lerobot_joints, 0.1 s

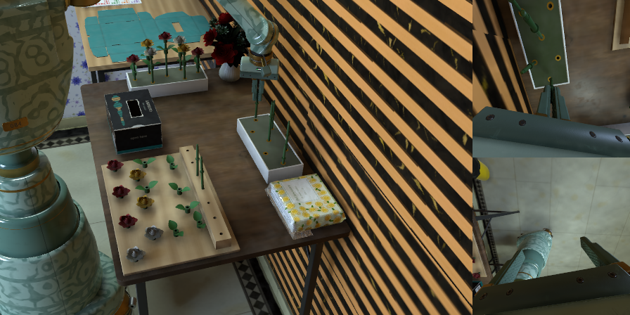R joints 64 67 -62 126 120 -119 96, 368 -298 283, 0 0 -100, 0 -100 0, 110. L joints 89 102 -122 78 118 -64 -49, 204 687 144, 0 -1 -100, -62 -78 0, 6. Torso joints 398. Base. Camera 1339 -184 1040, -64 45 -62, 55 83 4
{"right_j1.pos": 63.9, "right_j2.pos": 66.7, "right_j3.pos": -62.3, "right_j4.pos": 125.7, "right_j5.pos": 120.3, "right_j6.pos": -118.5, "right_j7.pos": 95.5, "right_grip.pos": 100, "left_j1.pos": 89.1, "left_j2.pos": 101.7, "left_j3.pos": -121.9, "left_j4.pos": 77.5, "left_j5.pos": 118.3, "left_j6.pos": -63.6, "left_j7.pos": -49.3, "left_grip.pos": 5, "t1.pos": 397.8, "forward.pos": 0.0, "left.pos": 0.0, "turn_left.pos": 0.0}

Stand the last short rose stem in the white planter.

{"right_j1.pos": 63.9, "right_j2.pos": 66.7, "right_j3.pos": -62.3, "right_j4.pos": 125.7, "right_j5.pos": 120.3, "right_j6.pos": -118.6, "right_j7.pos": 95.6, "right_grip.pos": 100, "left_j1.pos": 89.0, "left_j2.pos": 101.4, "left_j3.pos": -122.9, "left_j4.pos": 76.5, "left_j5.pos": 119.1, "left_j6.pos": -62.6, "left_j7.pos": -50.8, "left_grip.pos": 0, "t1.pos": 397.8, "forward.pos": 0.0, "left.pos": 0.0, "turn_left.pos": 0.0}
